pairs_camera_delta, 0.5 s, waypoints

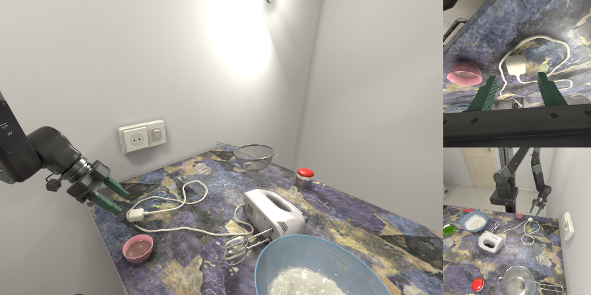R -287 152 570, 58 70 42, -14 -42 90, 60. Camera 457, 1 -91 -40

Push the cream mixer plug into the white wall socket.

position x=+3 y=+3 z=+2 rotation rx=-0.1 ry=-0.2 rz=+0.1
